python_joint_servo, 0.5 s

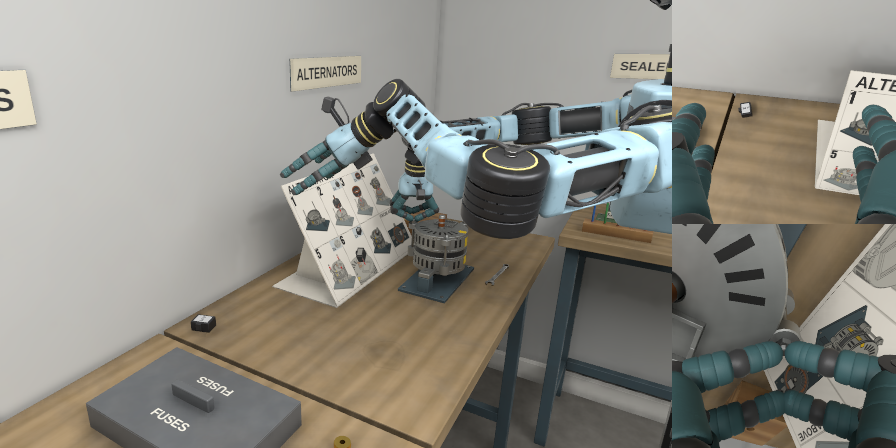R joints 78 10 -84 65 69 -92 22, 563 -57 139, 10 -14 -99, 84 54 0, 1, tips 19 -8 109, 19 9 109, -19 5 106, -19 -5 106. L joints 76 62 -65 108 -134 70 -36, 627 299 331, 79 9 -61, 12 -99 0, 112, tips 19 66 131, 19 -66 131, -19 -66 131, -19 66 131. Torso joints 786. Base. Camera 83 1064 565, 50 -79 -34, -84 -54 0
right.servo_j([1.366, 0.178, -1.469, 1.133, 1.199, -1.602, 0.376])
right.gripper.move(0.001)
right.move_thumb(0.019, -0.008, 0.109)
right.move_index(0.019, 0.009, 0.109)
right.move_middle(-0.019, 0.005, 0.106)
right.move_ring(-0.019, -0.005, 0.106)
left.servo_j([1.319, 1.079, -1.142, 1.890, -2.340, 1.223, -0.631])
left.gripper.move(0.112)
left.move_thumb(0.019, 0.066, 0.131)
left.move_index(0.019, -0.066, 0.131)
left.move_middle(-0.019, -0.066, 0.131)
left.move_ring(-0.019, 0.066, 0.131)
torso.move(0.786)
base.move(0.000, 0.000, 0.000)

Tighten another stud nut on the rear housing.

right.servo_j([1.376, 0.179, -1.461, 1.140, 1.204, -1.620, 0.392])
right.gripper.move(0.019)
right.move_thumb(0.019, -0.019, 0.110)
right.move_index(0.019, 0.019, 0.110)
right.move_middle(-0.019, 0.020, 0.109)
right.move_ring(-0.019, -0.020, 0.108)
left.servo_j([1.320, 1.080, -1.141, 1.892, -2.340, 1.225, -0.630])
left.gripper.move(0.095)
left.move_thumb(0.019, 0.053, 0.131)
left.move_index(0.019, -0.054, 0.131)
left.move_middle(-0.019, -0.054, 0.131)
left.move_ring(-0.019, 0.054, 0.131)
